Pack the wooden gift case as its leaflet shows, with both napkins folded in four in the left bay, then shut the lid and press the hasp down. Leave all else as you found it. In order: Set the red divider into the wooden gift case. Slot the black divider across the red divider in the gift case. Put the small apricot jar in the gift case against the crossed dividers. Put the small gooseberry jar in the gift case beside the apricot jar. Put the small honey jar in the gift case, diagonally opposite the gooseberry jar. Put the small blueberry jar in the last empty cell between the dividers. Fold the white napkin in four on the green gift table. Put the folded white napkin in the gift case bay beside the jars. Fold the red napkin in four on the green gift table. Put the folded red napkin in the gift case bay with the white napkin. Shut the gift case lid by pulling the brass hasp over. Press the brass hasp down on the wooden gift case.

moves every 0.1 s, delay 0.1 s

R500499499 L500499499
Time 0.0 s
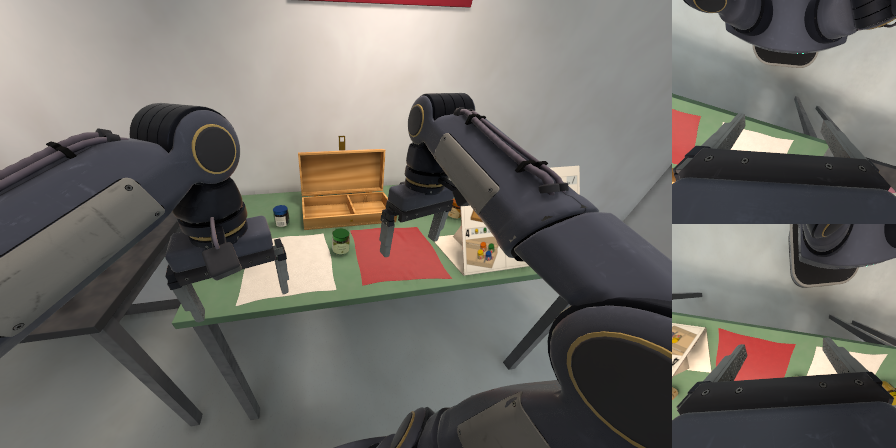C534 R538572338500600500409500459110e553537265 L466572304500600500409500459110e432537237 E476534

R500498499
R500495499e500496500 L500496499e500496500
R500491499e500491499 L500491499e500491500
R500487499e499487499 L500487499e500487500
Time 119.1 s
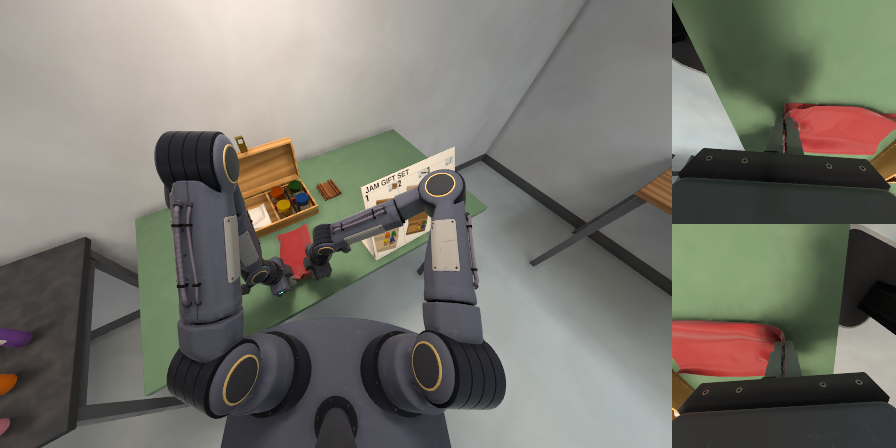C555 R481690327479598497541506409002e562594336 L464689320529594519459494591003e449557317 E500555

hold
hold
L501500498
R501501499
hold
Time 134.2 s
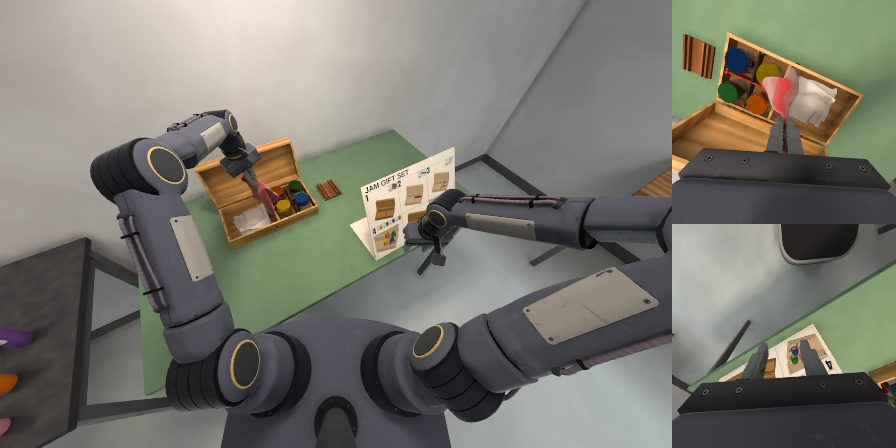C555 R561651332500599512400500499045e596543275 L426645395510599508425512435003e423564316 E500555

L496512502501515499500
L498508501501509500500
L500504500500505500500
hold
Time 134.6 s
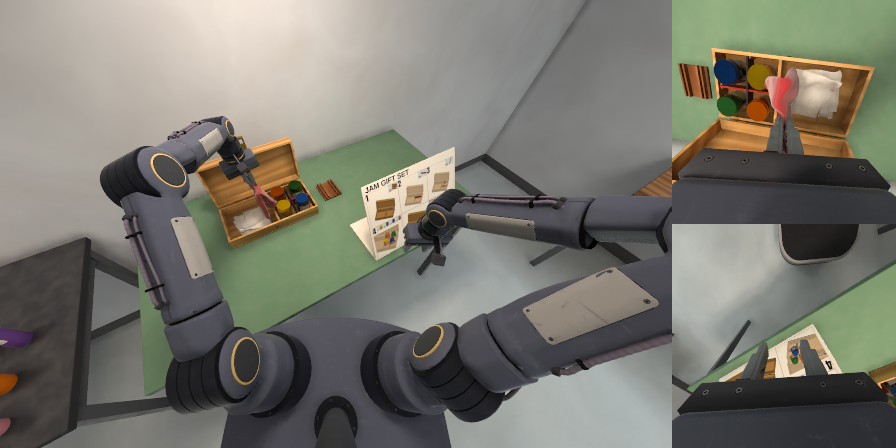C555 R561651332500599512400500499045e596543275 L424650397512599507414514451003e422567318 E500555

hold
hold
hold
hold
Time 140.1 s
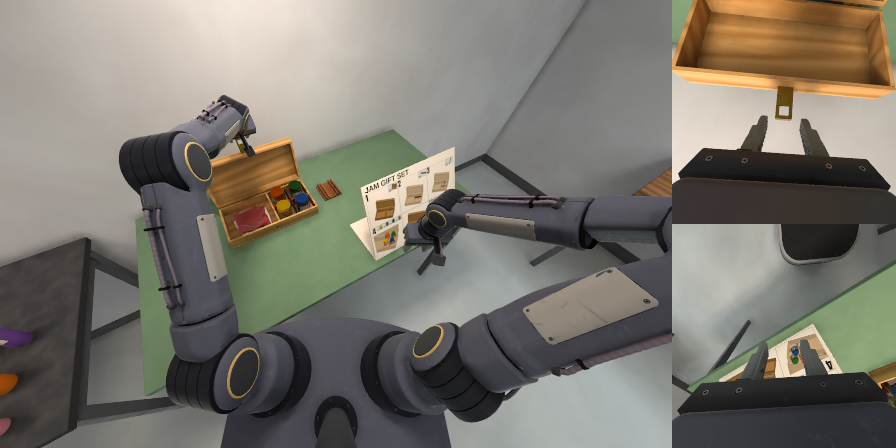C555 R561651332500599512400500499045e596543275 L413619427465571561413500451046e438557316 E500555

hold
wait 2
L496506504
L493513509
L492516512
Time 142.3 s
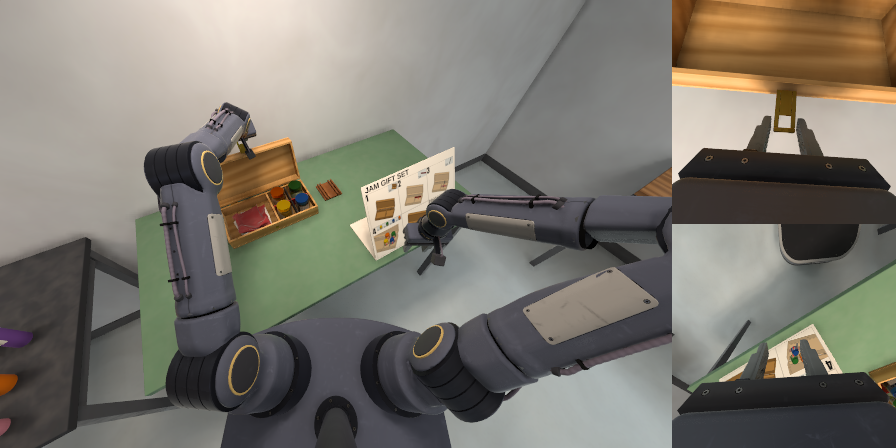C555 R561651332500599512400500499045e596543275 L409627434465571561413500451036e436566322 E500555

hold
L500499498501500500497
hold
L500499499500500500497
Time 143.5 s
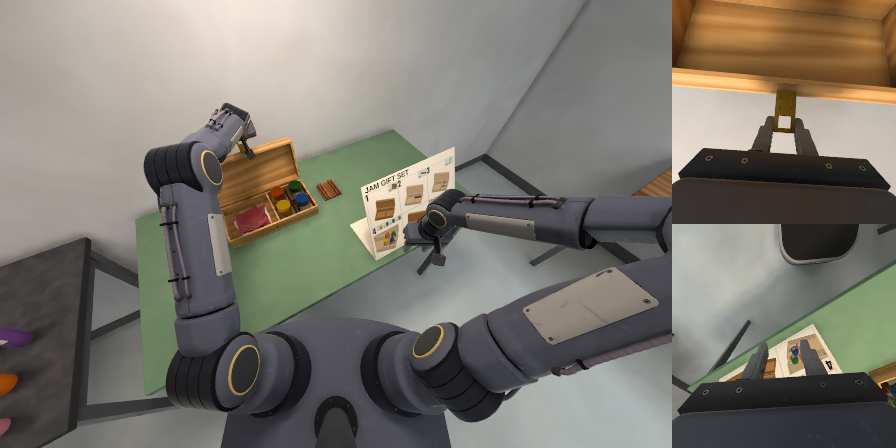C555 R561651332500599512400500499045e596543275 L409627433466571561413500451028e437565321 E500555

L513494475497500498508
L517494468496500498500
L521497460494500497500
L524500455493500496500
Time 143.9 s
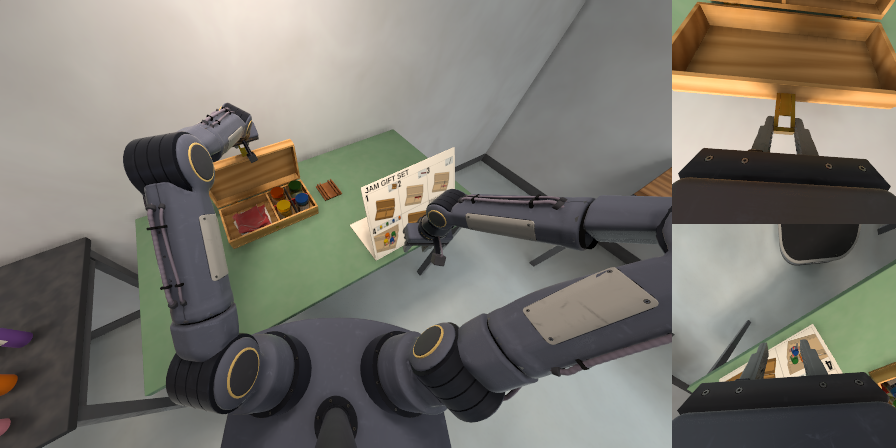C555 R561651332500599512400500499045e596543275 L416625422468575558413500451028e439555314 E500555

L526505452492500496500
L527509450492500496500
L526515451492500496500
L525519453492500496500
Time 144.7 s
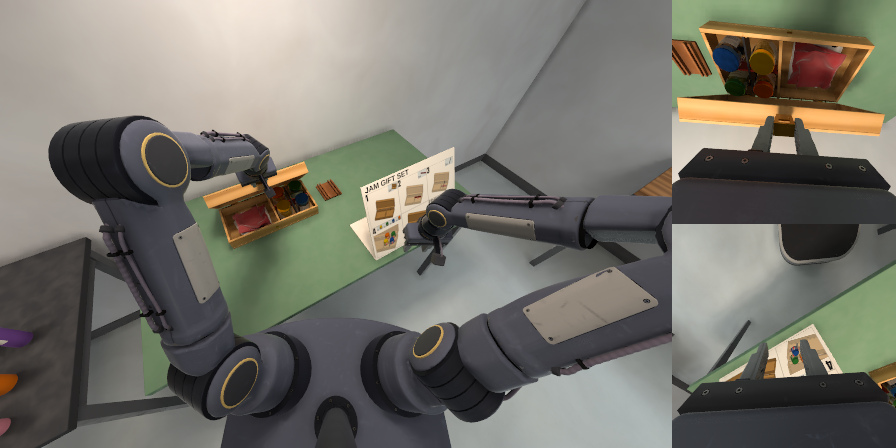C555 R561651333500599512400500499045e596543276 L436641385477588542413500451028e443541299 E500555

L518542466492500496500
L516545469492500496500e504510514
L513545474493500496500
L510543480493500497500
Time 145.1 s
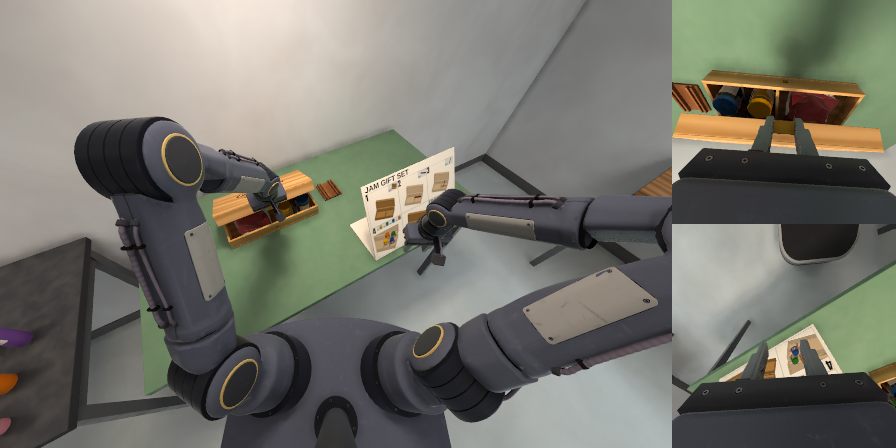C555 R561651333500599512400500499045e596543276 L443659372482593533413500451028e446544303 E500555

L508540484493500497500
L506537487494500497500
L504530491496500498500
L503524494497500498500
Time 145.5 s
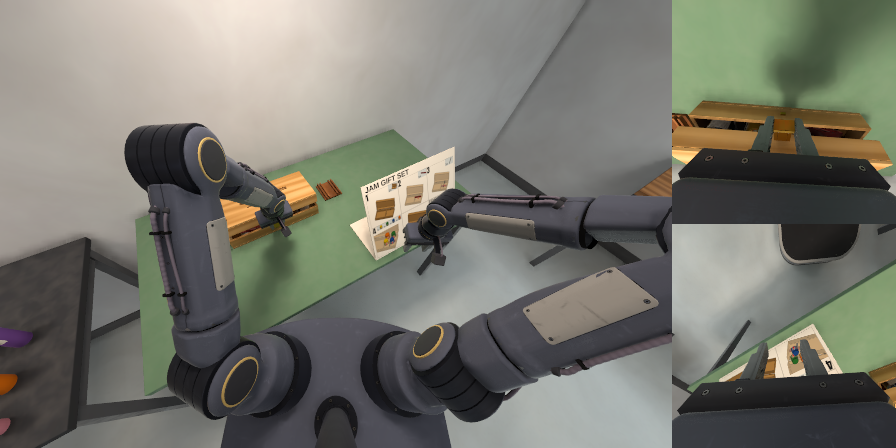C555 R561651333500599512400500499045e596543275 L446675367486596526413500451028e448551312 E500555

L502519495497500499500
L501516496497500499500
L500515498
L500515499
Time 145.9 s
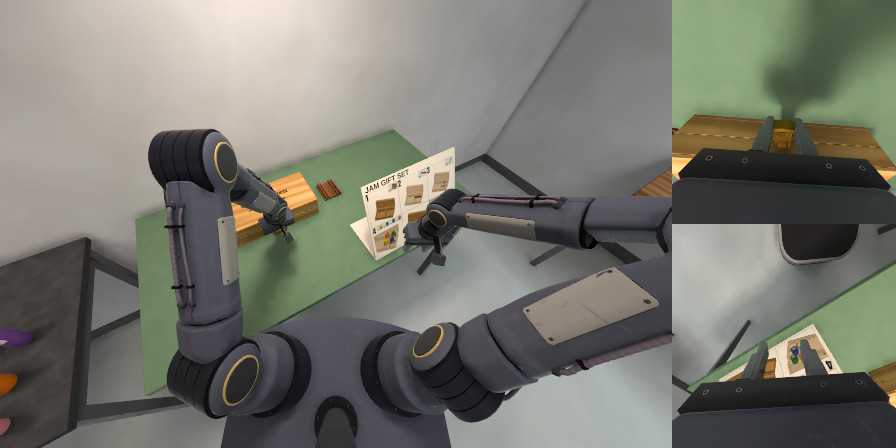C555 R561651332500599512400500499045e596543275 L447682366487597523413500451028e449556316 E500555

L499513500
L499509500
hold
hold
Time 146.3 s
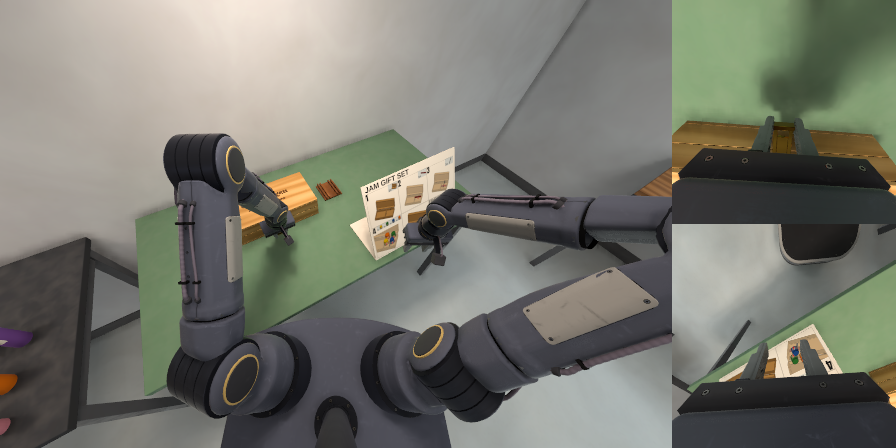C555 R561651332500599512400500499045e596543275 L446686367487597523413500451028e450559319 E500555

hold
L500500499500500500515
hold
hold
hold
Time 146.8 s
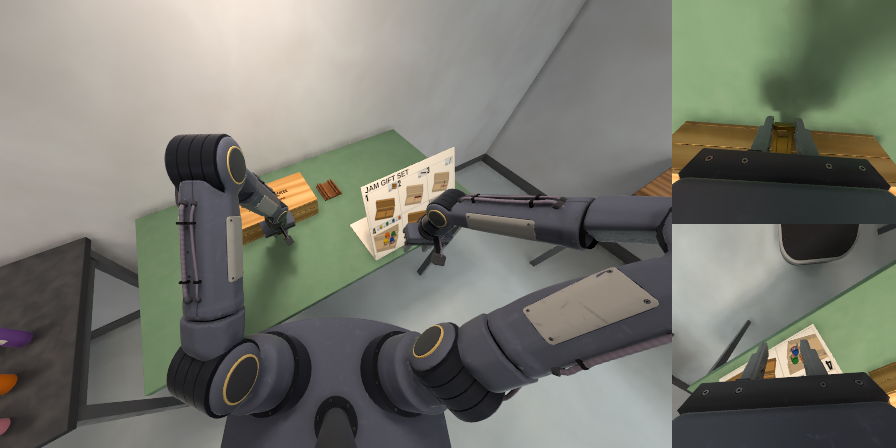C555 R561651332500599512400500499045e596543275 L447686367487597523413500451043e450559319 E500555

hold
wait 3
L500492498500500500488
L502481495
L502473495499500499478
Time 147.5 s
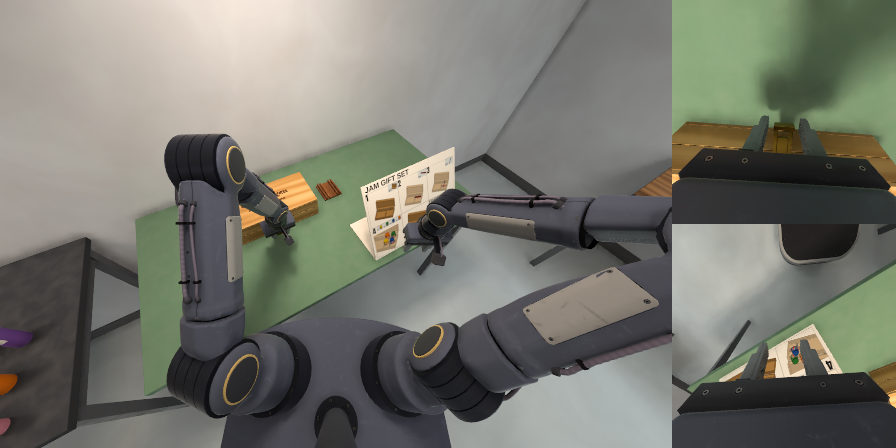C555 R561651332500599512400500499045e596543275 L447684366487597522413500451043e449557316 E500555

L500471499498500499500
L496475505497500498464
L495485508497500498500
L495494506
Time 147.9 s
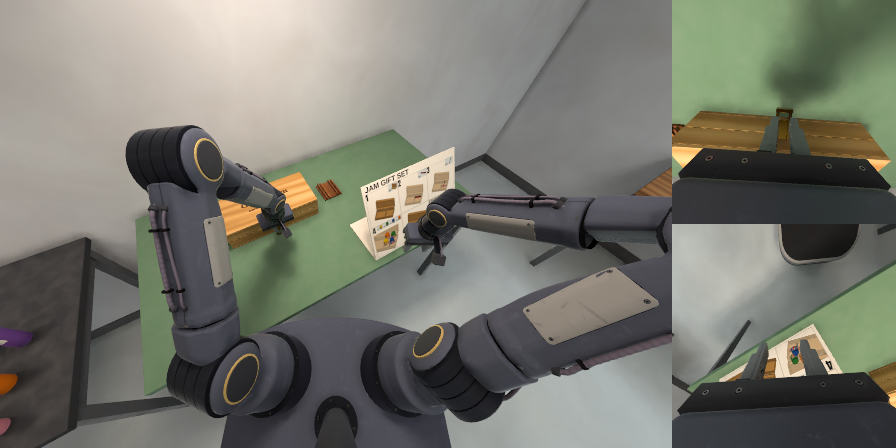C555 R561651333500599512400500499045e596543276 L446674367489597520413500451000e442552312 E500555

L498498503499500499500
hold
hold
hold
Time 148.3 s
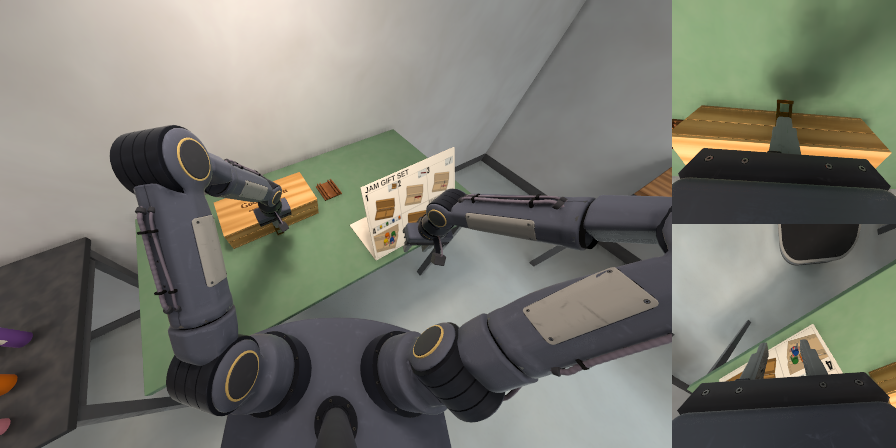C555 R561651333500599512400500499045e596543275 L445673369490598518413500451000e440553312 E500555

L500509499
L500518499
L499523499
L499520500
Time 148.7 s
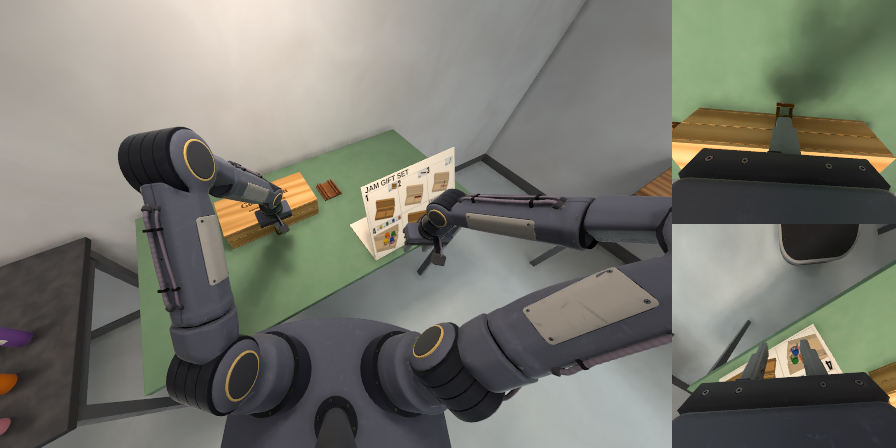C555 R561651333500599512400500499045e596543275 L446678369490598518413500451000e442556316 E500555

L499517501
L498513502
L496512504
L495511506
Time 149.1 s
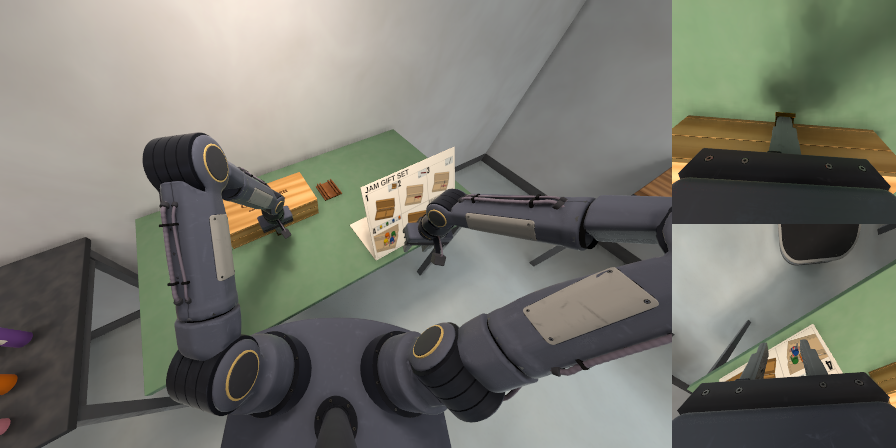C555 R561651332500599512400500499045e596543275 L445685370490598518413500451000e443561320 E500555

L496510507
L496508508
L495505508
L495503508e492508505
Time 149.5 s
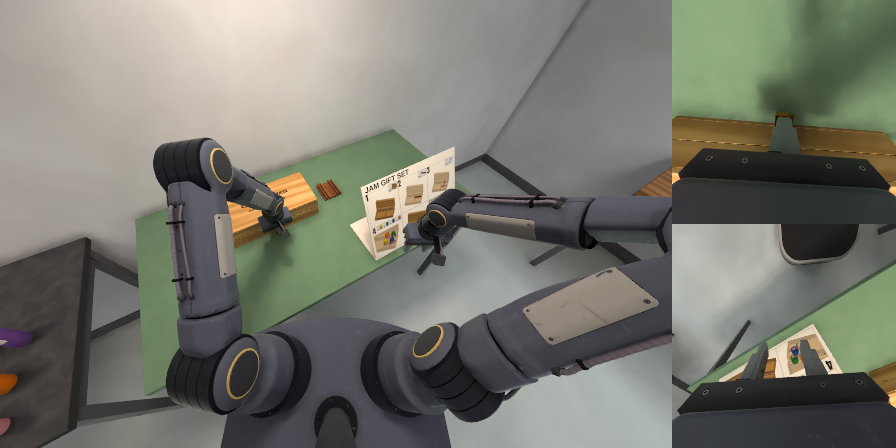C555 R561651332500599512400500499045e596543275 L443689373490598518413500451000e441565322 E500555

L496501505e493506503
L497500503
hold
hold
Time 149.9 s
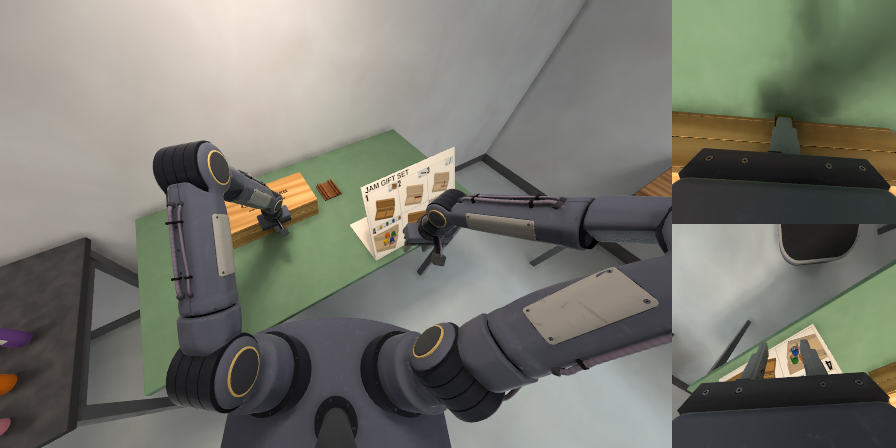C555 R561651332500599512400500499045e596543275 L442690375490598518413500451000e439566323 E500555

hold
L502496495
L505490490
L505477490
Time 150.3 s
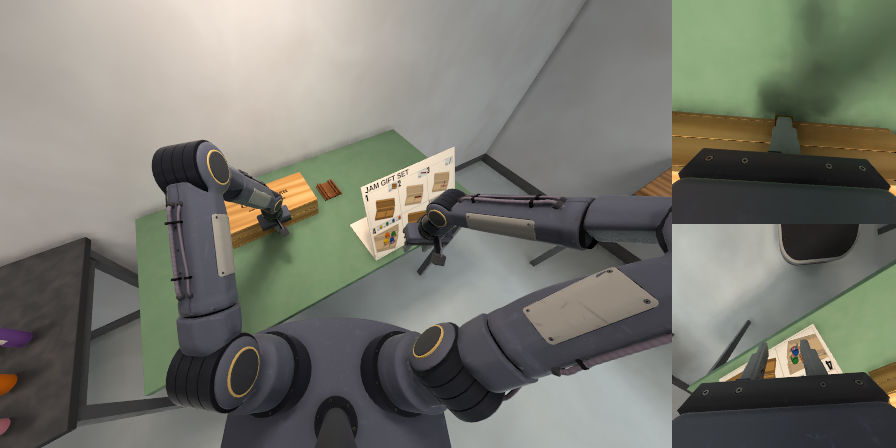C555 R561651332500599512400500499045e596543275 L443688373490598518413500451000e440564321 E500555

L503463494
L501451496
L501444496500500500510
L501441497
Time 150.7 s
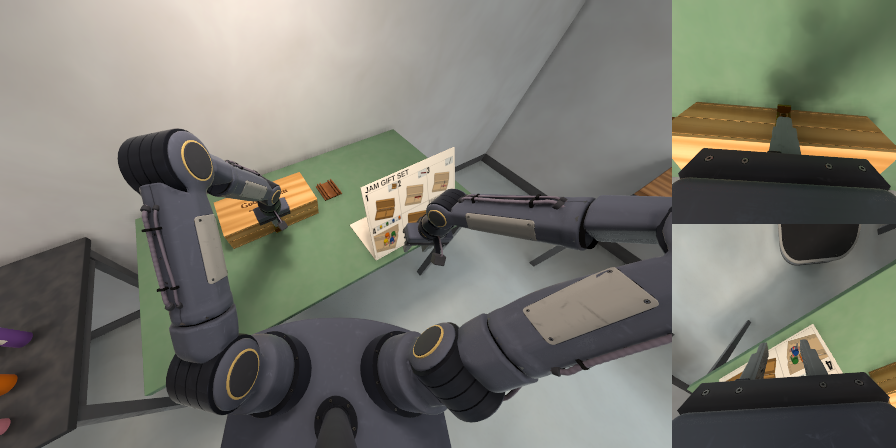C555 R561651332500599512400500499045e596543275 L444669372490598519413500451000e438552311 E500555

L501443497499500500540
L501448498499500500540
L500459498499500500540
L500470498500500500526
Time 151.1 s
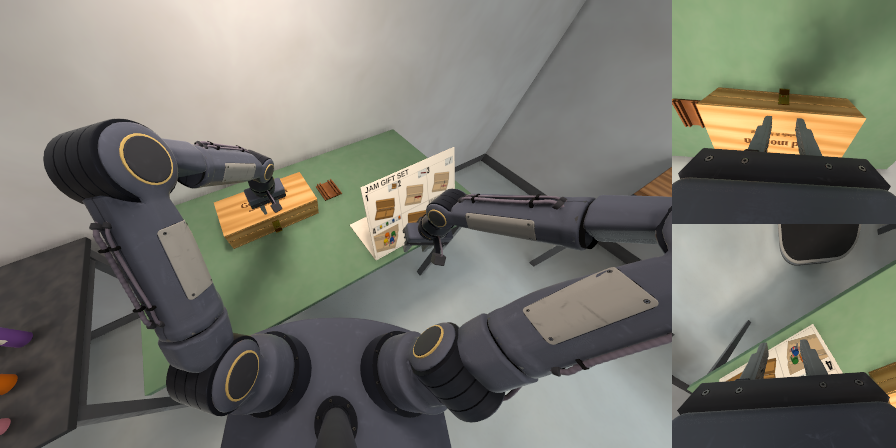C555 R561651333500599512400500499045e596543276 L444648371490598518413500451048e435543300 E500555

L500482498
L500491499
hold
L500499499
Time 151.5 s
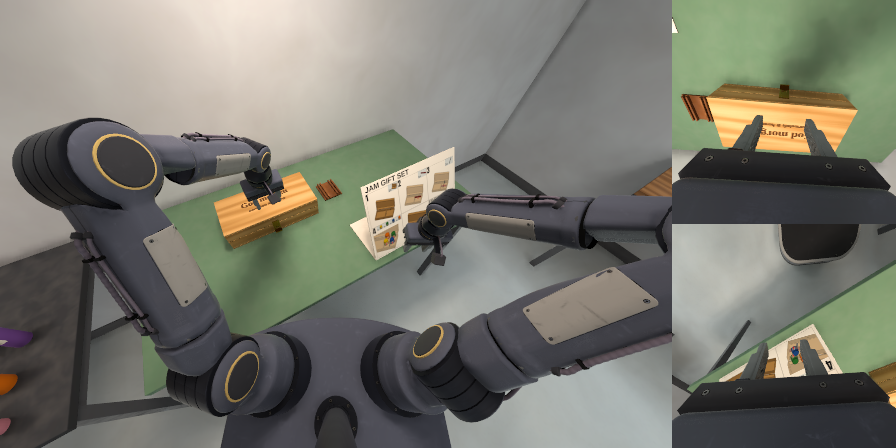C555 R561651333500599512400500499045e596543276 L444644371490598518413500451060e434542297 E500555

hold
hold
hold
hold
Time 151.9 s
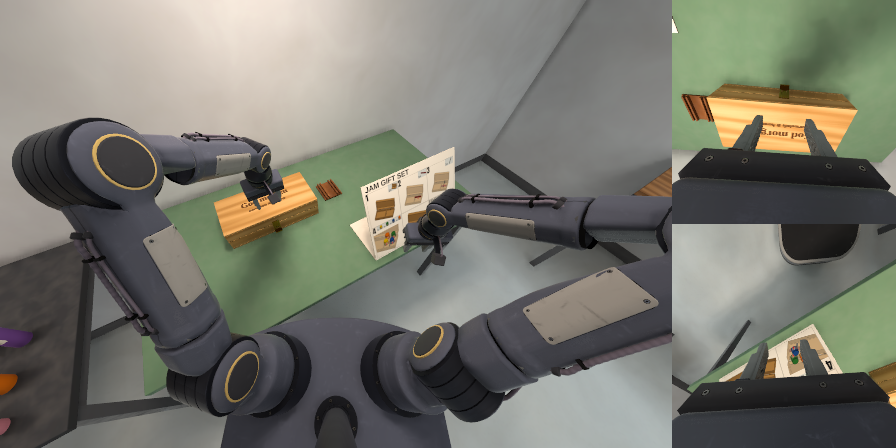C555 R561651333500599512400500499045e596543276 L444643371490598518413500451060e434542297 E500555

hold
hold
hold
hold
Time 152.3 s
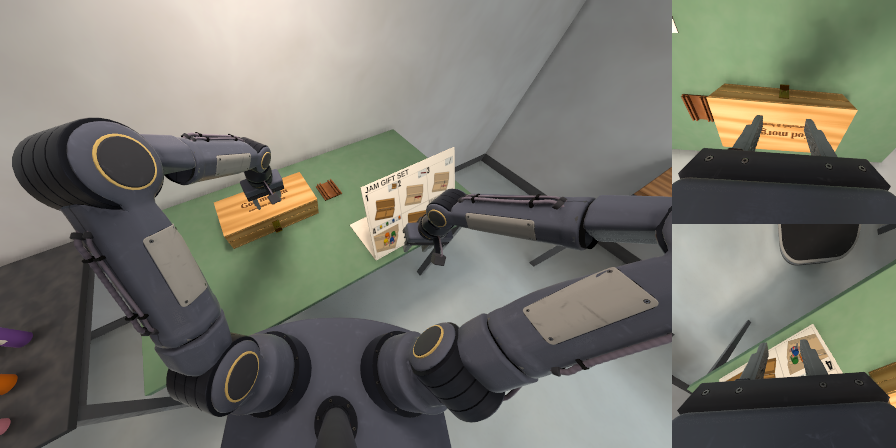C555 R561651333500599512400500499045e596543276 L444644371490598518413500451060e434542297 E500555

done
